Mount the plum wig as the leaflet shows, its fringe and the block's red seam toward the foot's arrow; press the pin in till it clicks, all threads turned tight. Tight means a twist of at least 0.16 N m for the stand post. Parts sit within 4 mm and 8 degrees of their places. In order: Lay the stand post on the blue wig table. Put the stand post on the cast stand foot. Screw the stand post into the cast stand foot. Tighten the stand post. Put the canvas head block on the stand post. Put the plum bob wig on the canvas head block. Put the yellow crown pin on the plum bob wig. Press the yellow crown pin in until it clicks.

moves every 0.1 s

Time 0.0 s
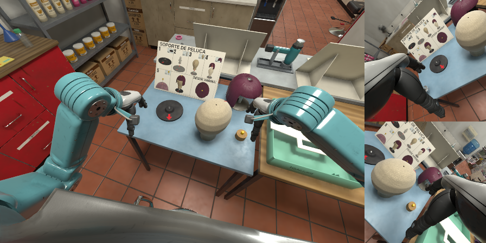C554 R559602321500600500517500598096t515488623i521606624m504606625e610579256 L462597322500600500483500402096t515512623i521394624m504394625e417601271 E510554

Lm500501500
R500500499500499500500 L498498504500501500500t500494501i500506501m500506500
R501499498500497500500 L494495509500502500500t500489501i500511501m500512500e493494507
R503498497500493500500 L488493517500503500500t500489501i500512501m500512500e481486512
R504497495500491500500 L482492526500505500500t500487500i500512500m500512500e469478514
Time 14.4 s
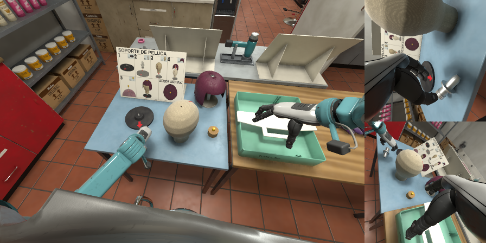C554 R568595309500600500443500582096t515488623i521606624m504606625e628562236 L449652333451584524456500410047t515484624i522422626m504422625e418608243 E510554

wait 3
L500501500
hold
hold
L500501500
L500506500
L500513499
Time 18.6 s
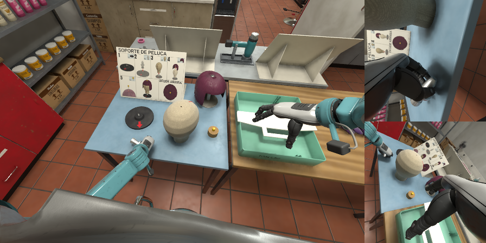C554 R568595309500600500443500582096t515488623i521606624m504606625e628562236 L449672333451584524455500411018t516470624i522437625m504437625e422609243 E510554

hold
L500499501
hold
hold
L500500500
L500499500
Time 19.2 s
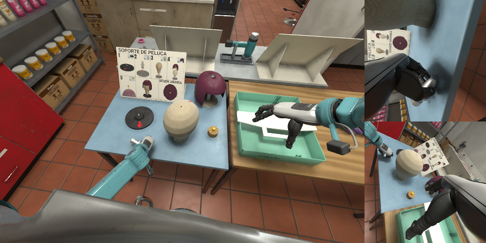C554 R568595309500600500443500582096t515488623i521606624m504606625e628562236 L449671333452584524455500411018t516470624i522437625m504437625e422609243 E510554

L500493500
L500485500
L500479500
L500477499
L500477499499499497500
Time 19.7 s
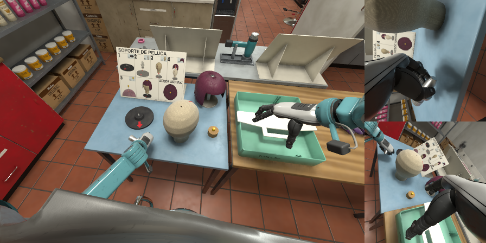C554 R568595309500600500443500582096t515488623i521606624m504606625e628562236 L449663333452584524455500411018t516470624i522437625m504437625e420609242 E510554

L500477500498499493500
L499481501497498488500
L498485500496498485500
L498487500495498483500
L498487500494497482500
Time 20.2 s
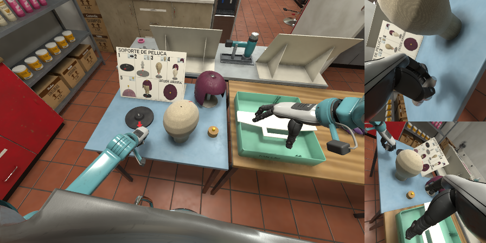C554 R568595309500600500443500582096t515488623i521606624m504606625e628562236 L450654333474595517459505409018t516470624i522437625m504437625e413606242 E510554

L498487500494497481500
L498488500495497481500e479491503
L497488500495498481500e479490502
L498488499494498481500e482490501
L498489499494498481500
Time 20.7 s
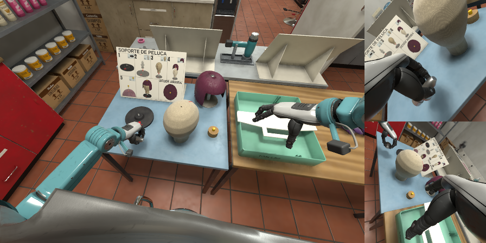C554 R568595309500600500443500582096t515488623i521606624m504606625e628562236 L450648332507600506465508407018t516470624i522437625m504437625e404602243 E510554

L498490500495497482500
L498492500495497482500
L498493499494497481500
L498495499494498481500
L498496499494498481500
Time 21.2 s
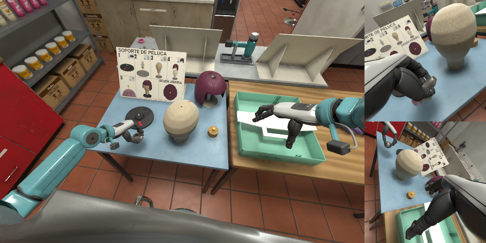C554 R568595309500600500443500582096t515488623i521606624m504606625e628562236 L450644332540592498473509404018t516470624i522437625m504437625e396597244 E510554

L499497499494498481500
L498498499495497481500
L498499500495497481500
L499501499495497481500
L500502499494498482500
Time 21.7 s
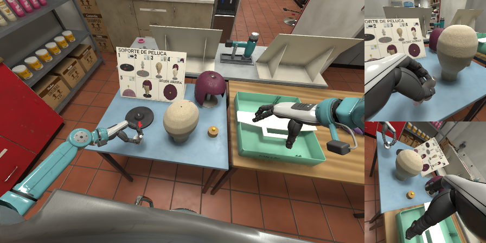C554 R568595309500600500443500582096t515488623i521606624m504606625e628562236 L451643331569572492480508402018t516470624i522437625m504437625e395597243 E510554

L500504498494498482500
L500505499494497481500
L499506499495497481500
L500506499495498481500
L500506498495498482500
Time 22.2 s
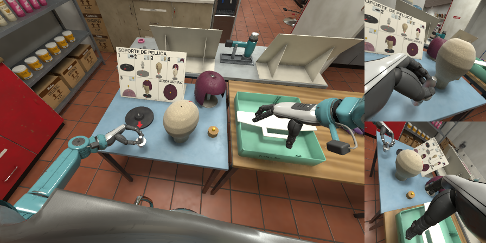C554 R568595309500600500443500582096t515488623i521606624m504606625e628562236 L451645330589544490487504401018t515470624i522437625m504437625e403602244 E510554

L500506499495498484500
L501506499495498486500
L501504499496498489500
L500502499498499493500
L500501499499500497500
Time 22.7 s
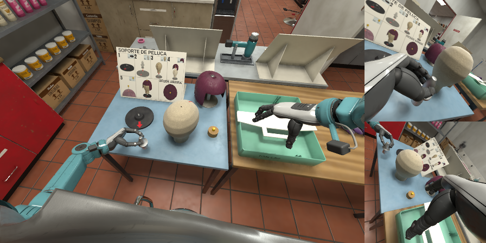C554 R568595309500600500443500582096t515488623i521606624m504606625e628562236 L451646330596524490490501401018t515470624i522437625m504437625e410605247 E510554

hold
L500500500
L500500500500500500500
hold
B503502500
B511506500
B523512500
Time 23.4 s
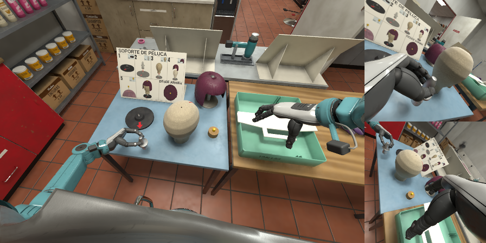C554 R568595309500600501443500582096t515488623i521606624m504606625e628562237 L451646330597524490490501401018t515470624i522437625m504437625e410605249 E510554

B534519500
B543524500
B550528500
B553529500
B553529500
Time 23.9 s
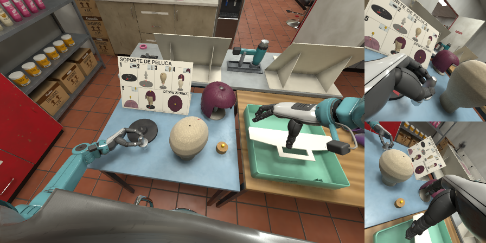C554 R568595309500600500443500582096t515488623i521606624m504606625e628562236 L452646330597524490490500401018t515470624i522437625m504437625e410605248 E510554

B551528500
B546525500
B537521500
B527515500
Lt503480494i498515495m501508498 B515509500
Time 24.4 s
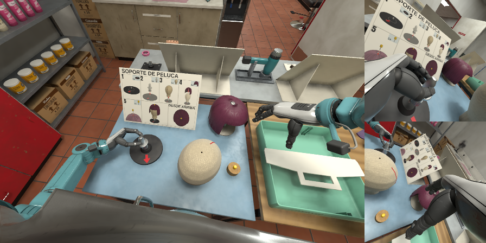C554 R568595309500600500443500582096t515488623i521606624m504606625e628562235 L452646329597524490490500401018t515470624i522437625m504437625e410605247 E510554

hold
hold
L500499499
hold
hold
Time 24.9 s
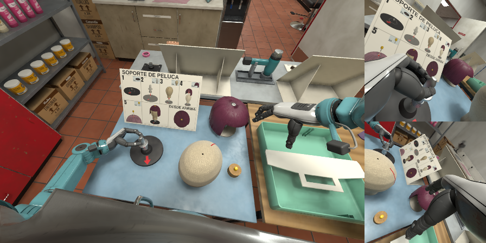C554 R568595309500600500443500582096t515488623i521606624m504606625e628562236 L451646330597524490490500401018t516471624i520438625m505439625e410605248 E510554

hold
hold
L501500501501500501500
L501502502503500502500t501478493i500513495m500505497
L501502502504500503500
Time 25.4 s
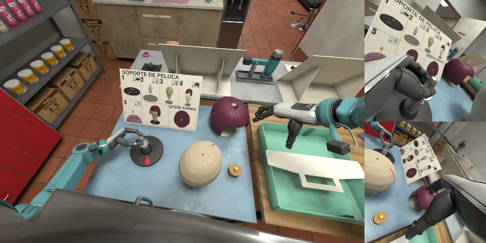C554 R568595309500600500443500582096t515488623i521606624m504606625e628562236 L452647330596526491490502401018t516471624i520438625m505439625e410605248 E510554

L501501502503500503500
hold
hold
L500500500
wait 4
L500500499
hold
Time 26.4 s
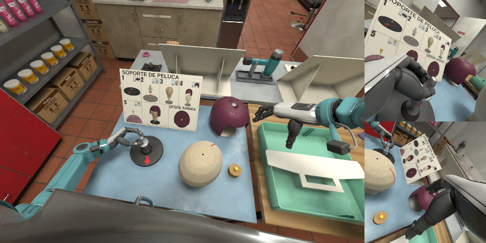C554 R568595309500600500443500582096t515488623i521606624m504606625e628562236 L452647331595528491490504401018t515471624i521438625m504438625e410605248 E510554

hold
hold
L500500500499500500500
L501501500497500499500
L500503500
L500504501
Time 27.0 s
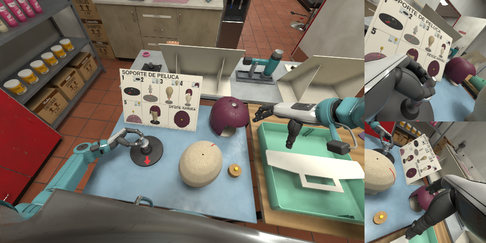C554 R568595309500600500443500582096t515488623i521606624m504606625e628562236 L452648330596527490490502401018t515471624i521438625m504438625e410605248 E510554

L500505501
L500506500
L500507499
L500507500
hold
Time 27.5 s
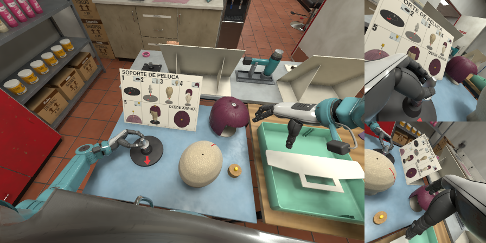C554 R568595309500600500443500582096t515488623i521606624m504606625e628562236 L452651331596527491490502401018t515471624i521438625m504438625e412605250 E510554

L500501500
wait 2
Lt501489497i500507498m500503499
Lt500501500i500501500m500501500
Li500499500m500499500
Lt500502500i500499500m500498500
Lt500502500i500498500m500498500
Lt500502500i500497500m500497500
Lt500505500i500493500m500494500
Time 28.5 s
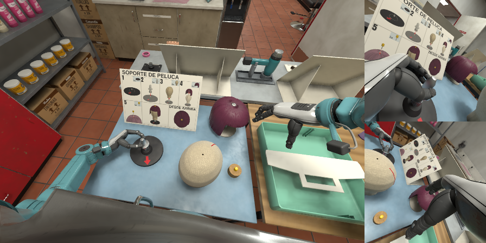C554 R568595309500600500443500582096t515488623i521606624m504606625e628562236 L452651330596527490490502401025t515474624i521434625m504434625e412605251 E510554

Lt500504500i500494500
Lm500496500
hold
L500500500500500501500
L500500500500500504500
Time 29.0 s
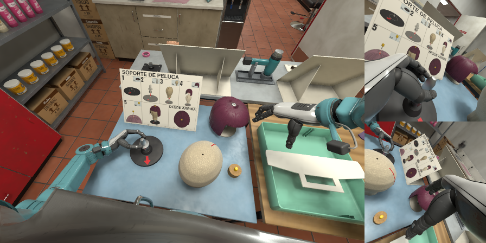C554 R568595309500600500443500582096t515488623i521606624m504606625e628562236 L452651330595528490490501401034t515478624i521429625m504429625e412605250 E510554

L500500500501500508500
L501499500501500512500
L502499500501500515500
L502498500502500518500
L502498499502499519500
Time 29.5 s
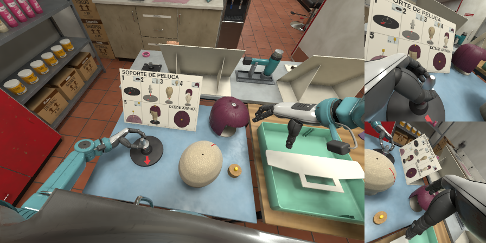C554 R568595309500600500443500582096t515488623i521606624m504606625e628562236 L452652330585552491489501401034t515478624i521429625m504429625e407603245 E510554

L502498499502499519500
L502498499502500519500
L503499500502500519500
L503499500502500519500
L503499499503500519500
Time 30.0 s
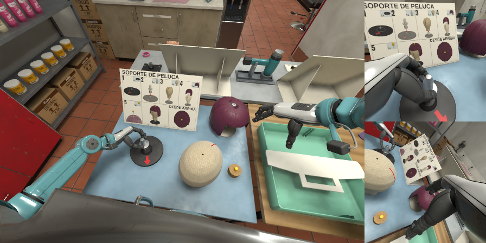C554 R568595309500600500443500582096t515488623i521606624m504606625e628562236 L453652330562578494489501401034t515478624i521429625m504429625e398598243 E510554

L503499499503500519500
L503499500502500519500
L503499501502500520500
L503500500502500520500
L503500500502499520500
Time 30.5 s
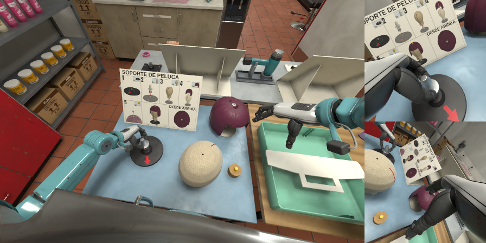C554 R568595309500600500443500582096t515488623i521606624m504606625e628562236 L454653330532595497489501401034t515478624i521429625m504429625e403602242 E510554

L504500500502499519500
L503500500502500518500
L503501500502500517500
L502500500501500514500
L502500499501500510500
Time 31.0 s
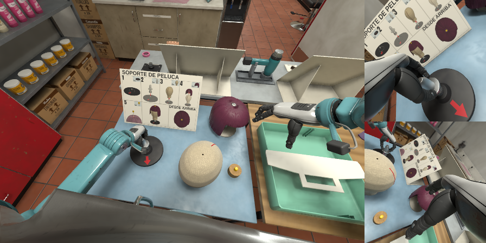C554 R568595309500600500443500582096t515488623i521606624m504606625e628562236 L454653330503600500490501401034t515478624i521429625m504429625e411606243 E510554

L501500500501500506500
hold
hold
hold
Lt500494500i500505500m500504501
hold
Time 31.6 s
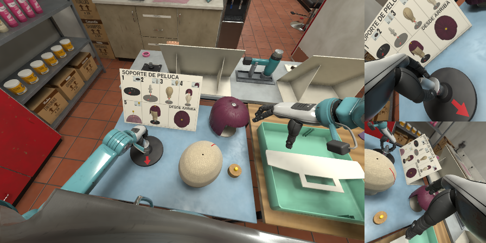C554 R568595309500600500443500582096t515488623i521606624m504606625e628562236 L454653330500600501490501401030t515475624i521431625m504431625e413606243 E510554

Lt500494500i500505500m500505500
Lt500495500i500505500m500506500
Lt500496500i500505500m500506500
Lt500501500i500505500m500505500
Li500506500
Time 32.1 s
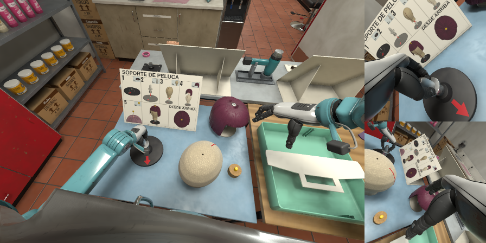C554 R568595309500600500443500582096t515488623i521606624m504606625e628562236 L454653330500600501490501401020t515472625i521437626m504438626e413606243 E510554

Lt500495499i500503499m500502499
Lt500489497i500504498m500502498
Lt501485496i500506497m500503498
hold
Lt501488497m500504499
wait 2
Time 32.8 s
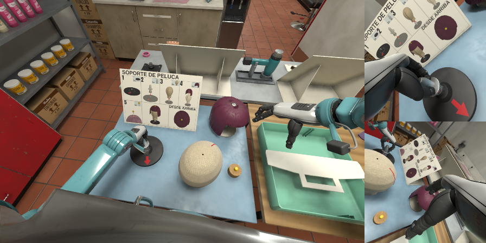C554 R568595309500600500443500582096t515488623i521606624m504606625e628562236 L454653330500600501490501401017t516470624i521438625m504438625e413606243 E510554

L500500500500521500500
L500501500499542500500
L500501500499552500500
L499501499499552500500
L498501499499552500500e473465543
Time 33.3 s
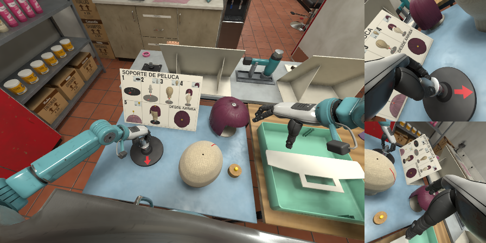C554 R568595309500600500443500582096t515488623i521606624m504606625e628562236 L454653330499600500424499434016t517469624i521438625m504438625e393593258 E510554

L498501500499552500500
L498501500499552499500
L498501501499552499500t498489497i499507498
L499501501499553500500
L500501500500553500500
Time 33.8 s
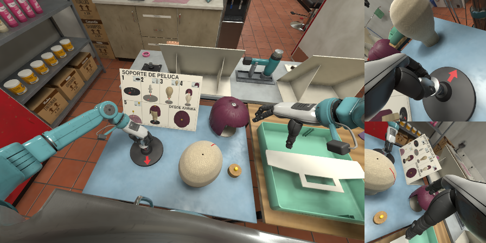C554 R568595309500600500443500582096t515488623i521606624m504606625e628562236 L453653330500600501402500522016t517469624i521437625m504438625e396586277 E510554

L500501501500553500500
L500501501499553501500
L500501501499553501500
L500501501500553501500
L500501500500553501500
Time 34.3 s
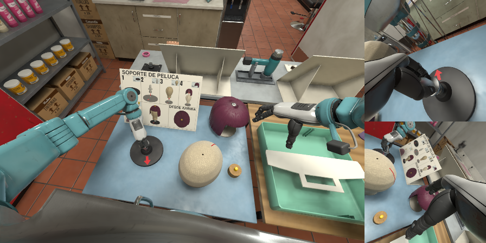C554 R568595309500600500443500582096t515488623i521606624m504606625e628562236 L453653330501600501460499592016t517469624i521437625m504438625e415583294 E510554

L500501500500553501500
L500500501500553502500t497490497m501505498
L501500501500549502500t498492498i500505499m501504499e520492512
L500500500499532501500t499497500i500502500m500501500
L500500500499513500500t501500500i500499500m500499500e503494505
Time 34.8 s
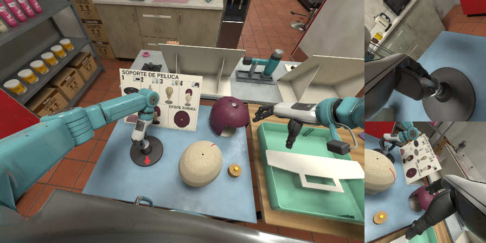C554 R568595309500600500443500582096t515488623i521606624m504606625e628562236 L453653330500600500534500594018t516470625i521437625m504438626e426579301 E510554

Lt501501500i500498500m500499500
Lt500501500i500498500m500498500
Lt500502500i500497500m500497500
Lt499504500i500496500m500494500
Lt499504500
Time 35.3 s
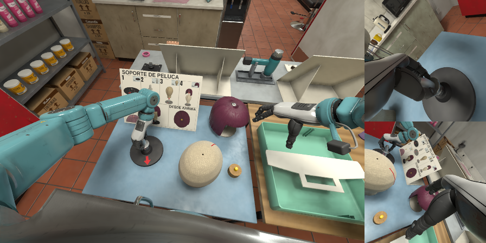C554 R568595309500600500443500582096t515488623i521606624m504606625e628562236 L453653330500600500534500594026t517473625i521433625m504433626e426578302 E510554

Lm500497500
L500500500500499500500t499501500
L500500499500483500500
L500501499501461500500
L499501500501448500500
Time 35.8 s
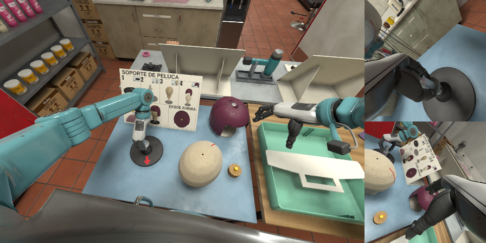C554 R568595309500600500443500582096t515488623i521606624m504606625e628562236 L453653330500600501499499600029t516475625i521432625m504431626e424579301 E510554

L500500499500446500500
L500500499500446499500
L500500499500445499500e460506474
L500500500500445499500
L501500500501445499500
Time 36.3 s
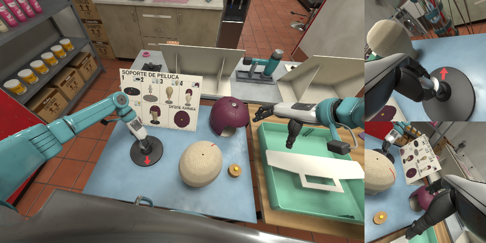C554 R568595309500600500443500582096t515488623i521606624m504606625e628562236 L454653330499600500416499554029t516475625i521432625m504431626e406583289 E510554

L501500499501446499500
L501500499501446499500
L501500499501446499500
L501500499501447499500e477501465
L503499499501449498500e493517458
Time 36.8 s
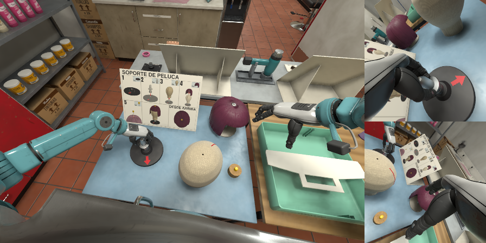C554 R568595309500600500443500582096t515488623i521606624m504606625e628562236 L453653330499600500408499461029t516475625i521432625m504431626e390584271 E510554

L504499500501449499500e510531453
L502500500501447500500e524538452
L501500501502446500500
L500500501502445500500
L500499501501444501500t500498500i500501500m500502500
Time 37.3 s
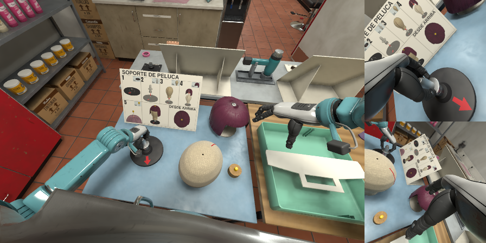C554 R568595309500600500443500582096t515488623i521606624m504606625e628562236 L454653330501600500479500402029t516475625i521432625m504431626e404602248 E510554

L500499501501444501500t500493500i500505500m500506500
L500500500500445501500e564519493
L500501499500445501500t500494500i500505500m500506500e543508514
L501499501500445501500t500500499i500505500m500506499e527502532
L500499501501459502500t500498499i500501499m500502499e517499531
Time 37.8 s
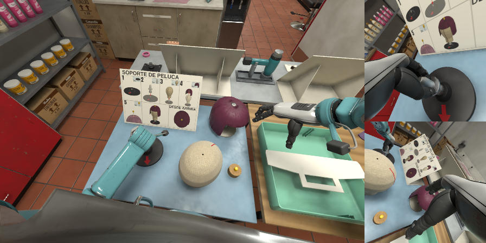C554 R568595309500600500443500582096t515488623i521606624m504606625e628562236 L454654330501600500569499428019t515472625i522437626m504438626e430611248 E510554

L501498501500480502500t501492498i499503499
Lt501486497i499504498m501502499
Lt501488497
Lt501490498
L500499501500505500500e490499501
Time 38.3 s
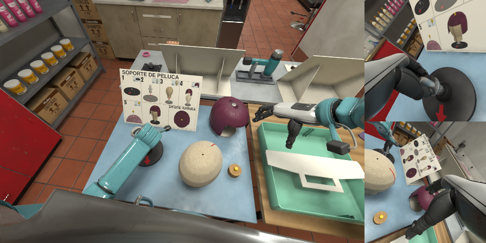C554 R568595309500600500443500582096t515488623i521606624m504606625e628562236 L454653330500600500576500434017t515469625i521437625m504437626e433610252 E510554

L499499501500524500500e466495498
L499500501500543500500t502490497
L499500500500553500500t501488497i500505499e435481497
L500500499500556500500t500487496i500506499m500503499
L500500499500556500500t499486496
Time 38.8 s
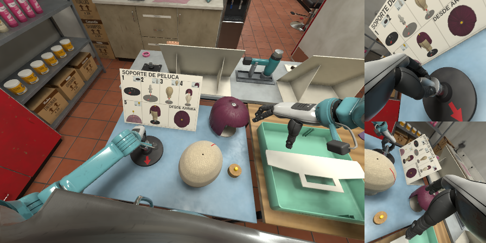C554 R568595309500600500443500582096t515488623i521606624m504606625e628562236 L454653330499600500505500400017t517469625i521437625m504438626e408603252 E510554

L500500499500556500500i500506498m500503498
L500500499499556500500t498487496
L499500499499554499500m500504498
L498500500499548499500
L498500501500542499500
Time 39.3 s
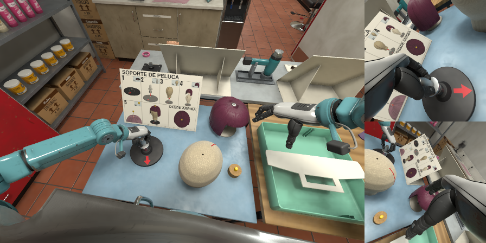C554 R568595309500600500443500582096t515488623i521606624m504606625e628562236 L454653330499600500423499436016t516469624i521438625m504437625e387582267 E510554

L498500501500540500500
L498500501500540500500
L498500501499541500500
L499500501499545500500
L499500501500550500500
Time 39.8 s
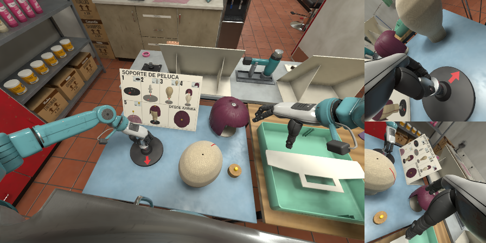C554 R568595309500600500443500582096t515488623i521606624m504606625e628562236 L453653330499600501400499506016t517468624i522437625m504437625e390578280 E510554

L499500501500554500500
L500500501499555500500
L500499501499556500500
L500499501499556501500
L500499501500556501500e543491529
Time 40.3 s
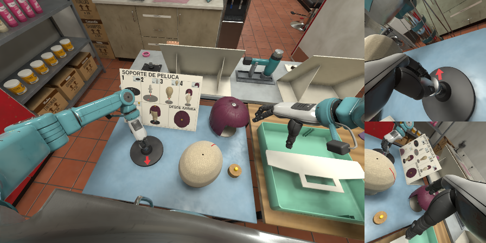C554 R568595309500600500443500582096t515488623i521606624m504606625e628562236 L453653330500600501450500586016t516468624i521437625m504437625e410579295 E510554

L500499500500556501500t498489496i499507498
L500499500500556501500
L500499500500555501500t498489497
L500499501499542501500t499494499i500503500m500502500
L500499500499521501500t501499500i500499500m500499500
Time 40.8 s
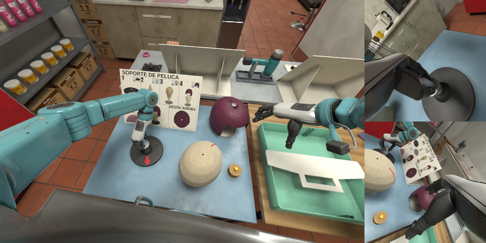C554 R568596309500600500443500582096t515488623i521606624m504606625e628562236 L453654330500600500533500594017t516469625i521438625m503437626e425576303 E510554

Lt501500500i500498500
Lt500501500i500498500m500498500
Lt500501500i500497500m500497500
Lt500502500i500496500m500496500
Lt499505499m500496500
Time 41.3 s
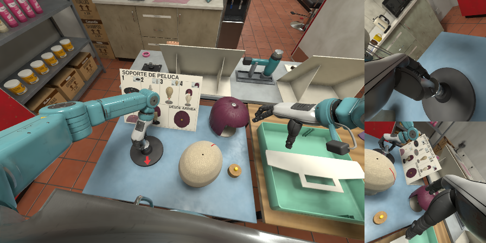C554 R568595309500600500443500582096t515488623i521606624m504606625e628562236 L453654330500600500534500594024t516472625i521433625m503433625e426576303 E510554

hold
Lt499503500
L500500500500492500500i500499500m501499500
L500500500501472500500t500499500e490500498
L500500499501454500500t500499500
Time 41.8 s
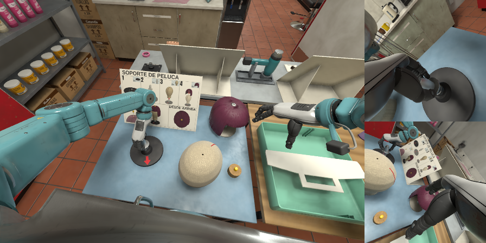C554 R568595309500600500443500582096t515488623i521606624m504606625e628562236 L453653330499600501509499600029t515476624i521432625m504431626e424576303 E510554

L500500499500446499500
L500500499500445499500
L500500500500445499500e460504479
L501500500500445499500
L501500499501445499500
